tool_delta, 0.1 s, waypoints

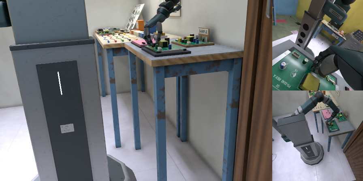R 78 146 1164, 4 99 -15, -98 0 -22, 9, tips 16 35 124, 24 59 125, 7 59 125. Base. Camera 993, -2 31 95, 100 6 0

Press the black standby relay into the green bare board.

R500499500500500500491t502521492i498490497m499490495 B499500500
